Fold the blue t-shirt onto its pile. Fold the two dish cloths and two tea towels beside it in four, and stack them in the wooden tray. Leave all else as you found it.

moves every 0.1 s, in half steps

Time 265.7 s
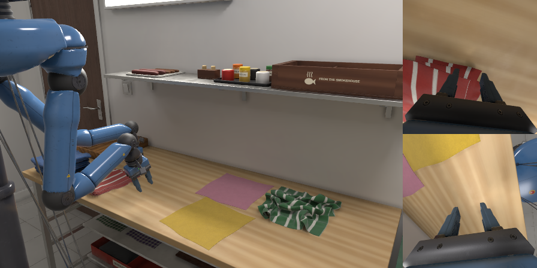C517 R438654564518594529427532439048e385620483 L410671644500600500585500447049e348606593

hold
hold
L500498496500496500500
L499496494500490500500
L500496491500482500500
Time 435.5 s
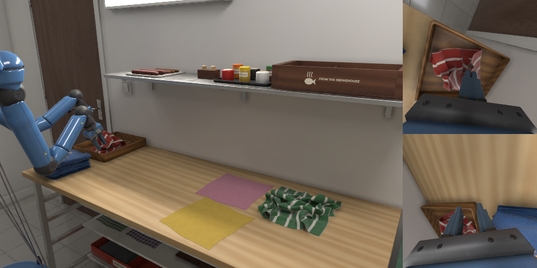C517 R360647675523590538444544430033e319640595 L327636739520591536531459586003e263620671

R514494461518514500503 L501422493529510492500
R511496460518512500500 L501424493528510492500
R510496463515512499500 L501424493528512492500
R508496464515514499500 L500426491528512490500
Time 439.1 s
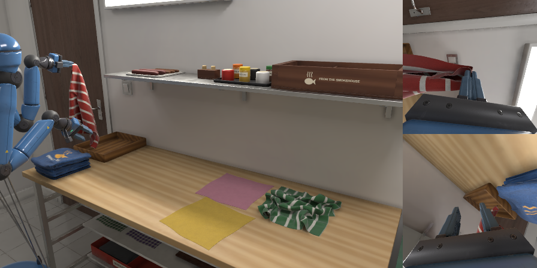C517 R351625653543559569424564493045e298623545 L316539720552513584526404499003e266608659

R500458500e500460500 L499458498502500499500e499460498
R500458500e500460500 L500458500e500460500
R500462500e499460498 L500462500e499462498
R500462500e499460498 L500462500e500462500
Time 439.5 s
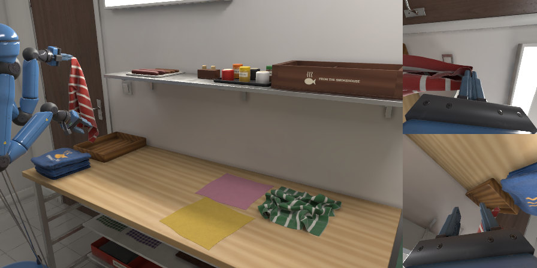C517 R351614653543558569424564493045e298614545 L316529720552513584526403498003e266599659

R500462500e499460498 L498460501e500460500
R500460500e499460498 L497460499e500460500
R500460500e499460498 L499460498e500460500
R499460498e499460498 L500460500e500460500
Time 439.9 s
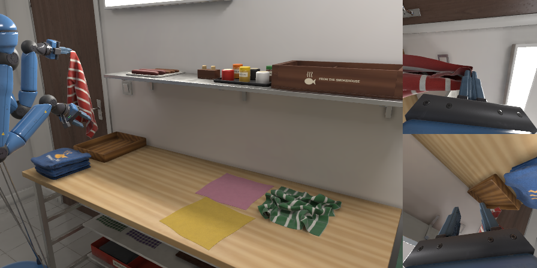C517 R351606653543558569424564493045e298605545 L316520720552513584526403498003e266590659

R500462500e499460498 L500460500e500460500
R500462500e499460498 L500460500e500460500
R500464500e498458496 L500466500e496464497
R500474500e496460493 L499474498e490472494
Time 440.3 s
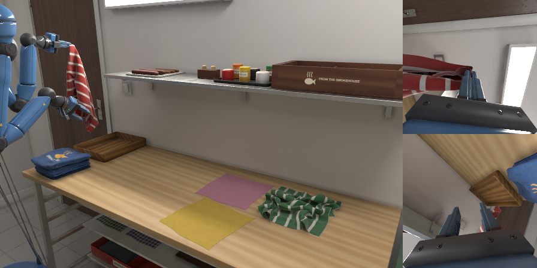C517 R351598653543558569424564493045e298596545 L316512721552513584526403498003e266582659

R500486500e497476495 L499486498e493484495
hold
hold
R500498500
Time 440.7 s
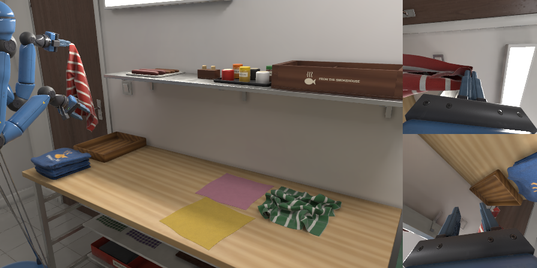C517 R351597653543558569424564493045e298593545 L316511720552512584526403498003e264580658

hold
hold
hold
hold
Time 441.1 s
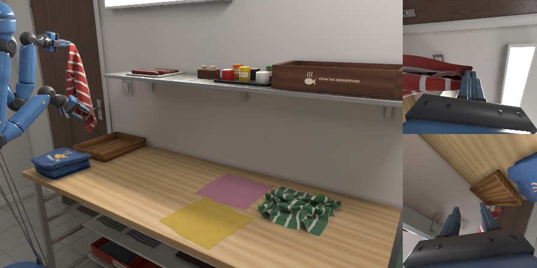C517 R351597653543559569424564493045e298593545 L316511720552512584526403498003e264580658

hold
hold
hold
hold
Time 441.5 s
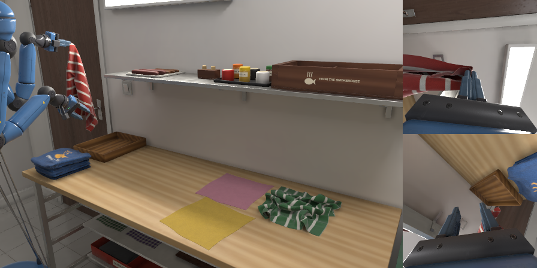C517 R351597653543559569424564493045e298593545 L316511720552512584526403498003e264580658

hold
hold
hold
hold
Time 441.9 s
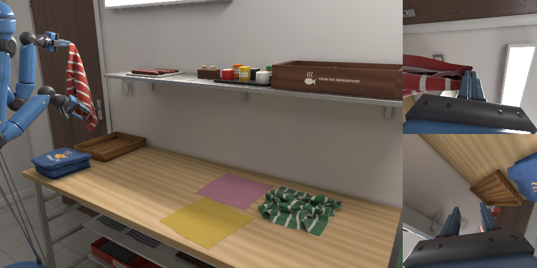C517 R351597653543558569424564493045e298593545 L316511720552512584526403498003e265580658

hold
hold
hold
hold
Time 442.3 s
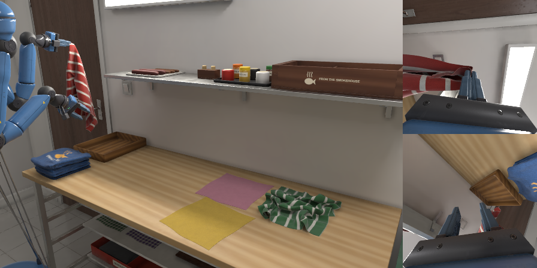C517 R351597653543559569424564493045e298593545 L316511720552512584526403498003e265580658

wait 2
B500499500
B499495500
B499489500
B498484500
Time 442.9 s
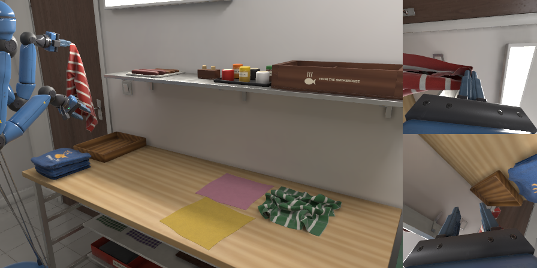C517 R352597652543559569424564493045e299593543 L318511719552512584526403498003e266580657

R504500495 B498479500
B497473500
B496468500
B495465500
